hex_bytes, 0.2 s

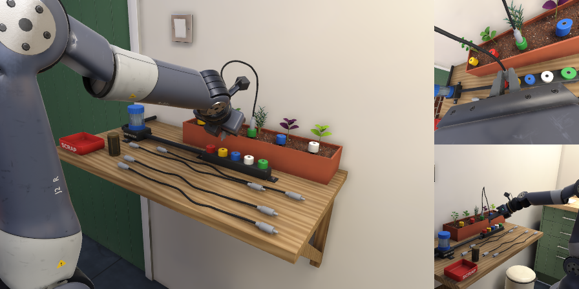R 31 255 758, 19 59 78, 88 25 -40, 12. Base. Camera 1210, 1 37 93, 100 -4 0

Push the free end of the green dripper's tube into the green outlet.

810A487358888BB63BFF0800800800
